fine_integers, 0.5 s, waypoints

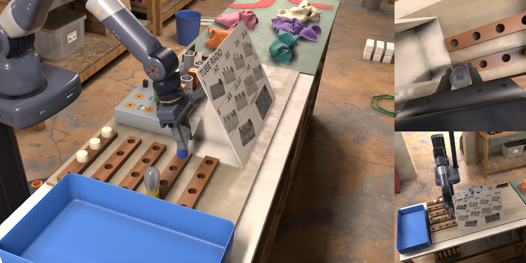R 636 29 82, 30 4 -95, 12 -99 -1, 38. Base. Camera 1073 -789 750, -36 74 -57, 89 46 4
63609,2883,8234,-30755,-1772,-4811,3848,0,0,0

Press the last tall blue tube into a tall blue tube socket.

63420,2832,10034,-30762,-1773,-4791,48,-2,-4,0
